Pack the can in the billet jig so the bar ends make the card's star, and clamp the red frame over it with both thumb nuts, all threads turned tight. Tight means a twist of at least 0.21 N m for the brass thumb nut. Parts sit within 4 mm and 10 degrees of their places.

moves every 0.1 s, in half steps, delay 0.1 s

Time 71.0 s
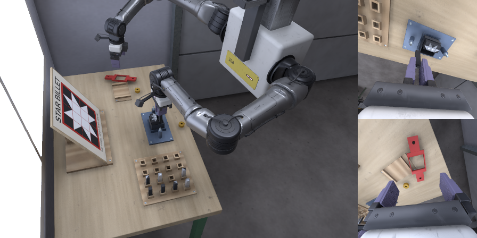C547 R445723548500600500512500599094e491656612 L499719463500600500467500594012e547672397

Re502506501 L495516517500514500500e491510513
hold
hold
hold
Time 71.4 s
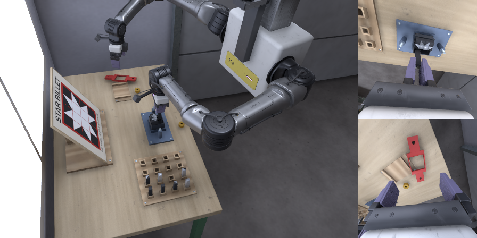C547 R445723548500600500512500599094e491657612 L498721465500600500473500596012e546673399

hold
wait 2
L502512501
L503524500501500498500
L503538500
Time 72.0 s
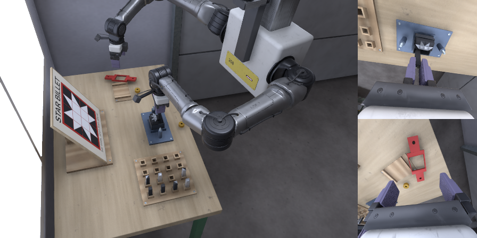C547 R445723548500600500512500599094e491657612 L498724465500600500473500596012e546674399

L500546500
L500550500
L500544500
L498534496
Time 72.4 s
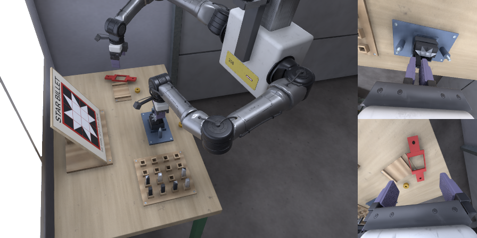C547 R445723548500600500512500599094e491657612 L499732465501600500473500596012e546679399

L495520493
L497510495
hold
L498500499
